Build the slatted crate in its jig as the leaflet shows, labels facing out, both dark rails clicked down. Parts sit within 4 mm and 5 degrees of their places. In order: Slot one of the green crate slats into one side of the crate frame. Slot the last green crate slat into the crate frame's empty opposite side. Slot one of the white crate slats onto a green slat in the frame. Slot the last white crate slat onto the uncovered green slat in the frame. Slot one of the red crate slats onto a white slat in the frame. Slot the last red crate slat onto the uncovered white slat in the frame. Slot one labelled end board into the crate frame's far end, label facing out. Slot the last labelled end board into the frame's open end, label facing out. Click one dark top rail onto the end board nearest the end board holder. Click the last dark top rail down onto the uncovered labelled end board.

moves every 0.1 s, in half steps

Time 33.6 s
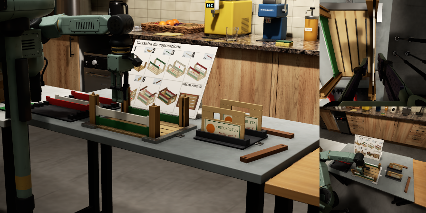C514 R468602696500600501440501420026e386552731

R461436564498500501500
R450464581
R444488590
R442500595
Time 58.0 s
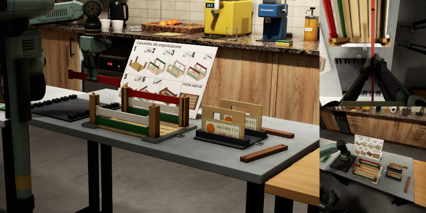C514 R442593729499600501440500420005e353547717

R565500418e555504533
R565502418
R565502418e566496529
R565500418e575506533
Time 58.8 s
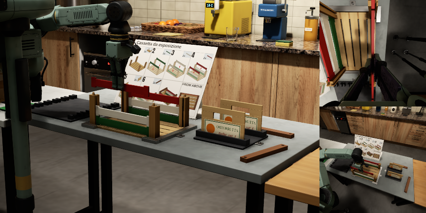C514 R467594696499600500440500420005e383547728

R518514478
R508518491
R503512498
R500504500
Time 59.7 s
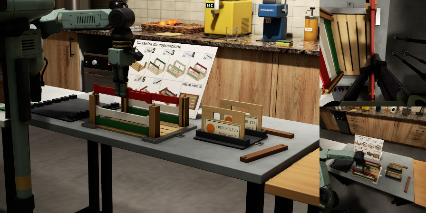C514 R469599694500600500440500420005e386548729

R500518500
R500520500
R500524500
R500532500
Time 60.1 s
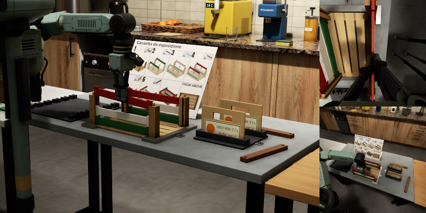C514 R469603694499600501440500420005e387549730

R500536500
R500530500
R498522501
R498512501
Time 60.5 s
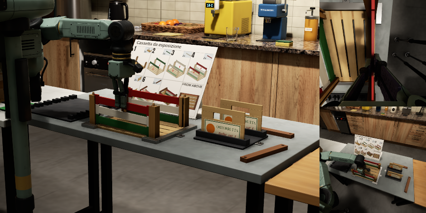C514 R469610694501600499440500420005e386553731

R500506500501500502500
hold
R500502500
R500502500502500503510
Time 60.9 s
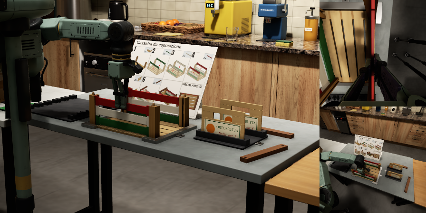C514 R469610694501600499440500420005e386553731

hold
R500500500501500502500
hold
hold
hold
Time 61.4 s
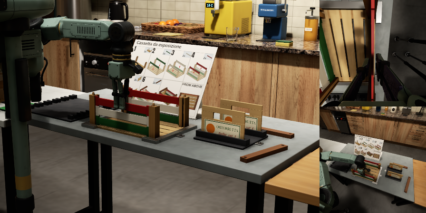C514 R469610694500600500440500420016e386553731

R500484500500500500514
R500466500
R500450500
R500444500
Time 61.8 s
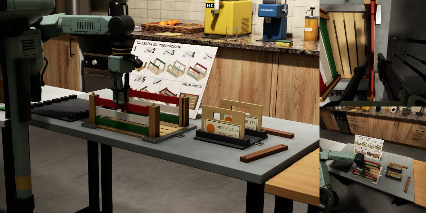C514 R469604694500600500440500420029e386550730

R500450500
R500464500
R503480500
hold
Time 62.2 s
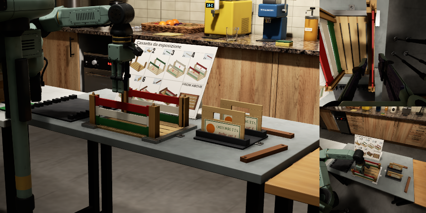C514 R469595694500600500440500420030e386547728

R500500500
hold
hold
B503496500
B507488500
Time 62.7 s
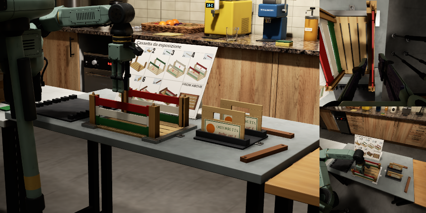C514 R469595694500600500440500420030e387547728

B512480500
B517474500
B521468500
B523464500
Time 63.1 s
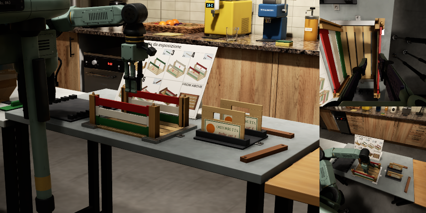C514 R482595693500600500440500420030e400547727

B524463500
B524463500
B523465500
B521467500
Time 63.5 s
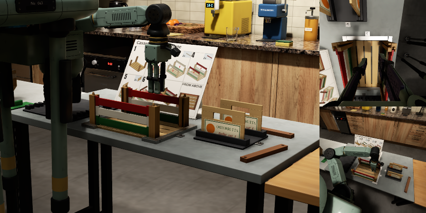C514 R502595691500600500440500420030e419547725

B517473500
B513479500
B509487500
B504494500
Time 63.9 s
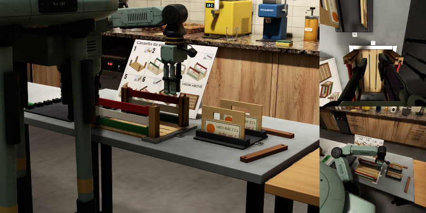C514 R513595690500600500440500420030e431547724

hold
hold
hold
hold
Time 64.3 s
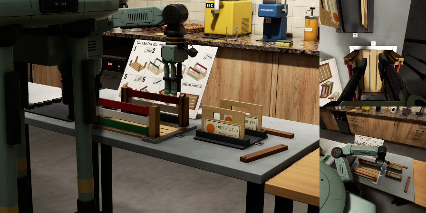C514 R514595690500600500440500420030e431547724

hold
hold
R518500491500500500503
R539500479e553508509
R561500467e583516511
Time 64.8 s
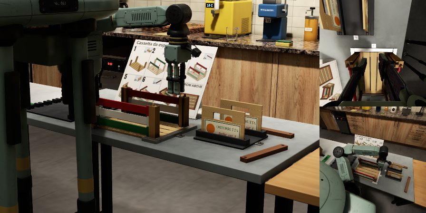C514 R518595688500600500440500420033e436547725

R577502459e597504500
R583500454e598494488
R587498451e608514488
R589500452e609518482
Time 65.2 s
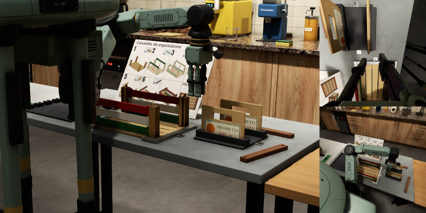C514 R536595678500600500440499420033e459549723

R586504454
R573512460
R556522468
R532526485
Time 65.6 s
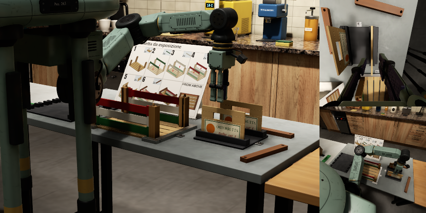C514 R552598669499600500440499420033e477550718

R510522497
R500512500
hold
hold
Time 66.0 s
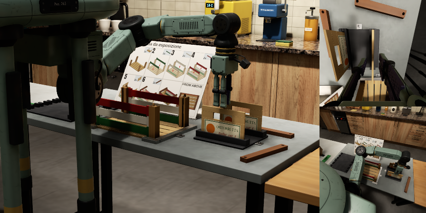C514 R553601668500600500440500420033e478551718

hold
R500518500
R500534500
R498536501
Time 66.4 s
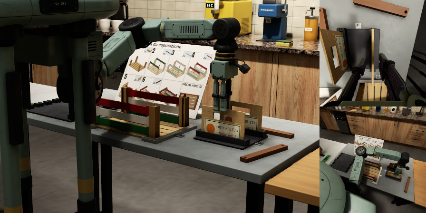C514 R553605668500600500440500420033e478553718

R498528501
R500516500
hold
hold
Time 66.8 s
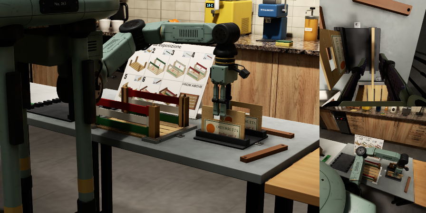C514 R553609669500600500440500420033e478555719

R500498500502500499467
hold
hold
hold
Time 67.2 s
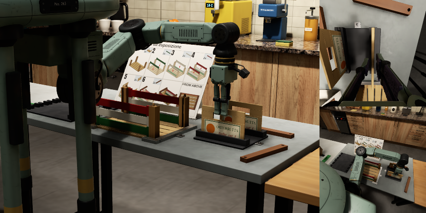C514 R553608669500600501440501420014e478554719

hold
hold
hold
hold
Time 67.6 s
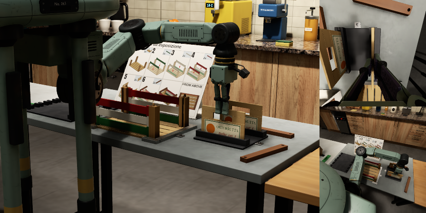C514 R553608669500600500440501420005e478554719

hold
hold
R500478500
R500452500
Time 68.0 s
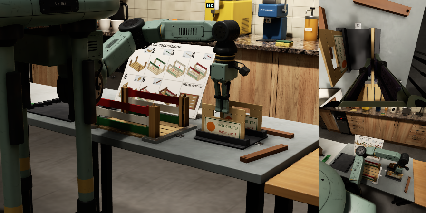C514 R553605669501600500440501420005e478554719

R497426500500502500500
R494408502
R483400511500508500500
R469402522500514500500
